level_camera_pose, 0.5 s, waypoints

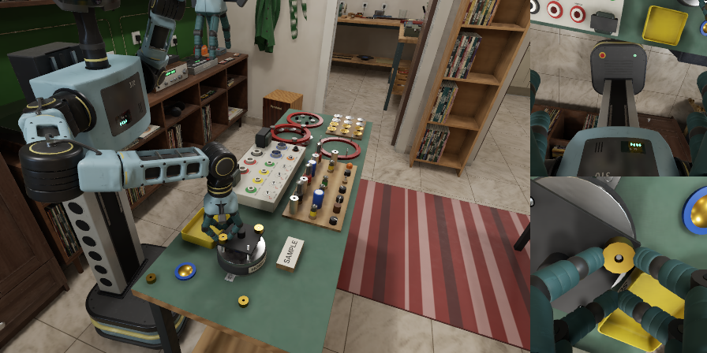R -97 577 592, 0 100 0, -98 0 -18, 18, tips 19 -17 130, 19 17 130, -19 5 127, -19 -6 127. L -129 170 852, 0 100 0, -19 0 -98, 112, tips 19 66 131, 19 -66 131, -19 -66 131, -19 66 131. Base. Camera 680, 2 56 83, 100 -3 0
R476644398500600500402500482018t500500500i500500500m500500500r500500500 L468543463500600500481500402112t500500500i500500500m500500500r500500500 B500500500

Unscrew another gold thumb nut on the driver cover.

R472644394500600500487500401003t500513495i500479491m500492496r500508496
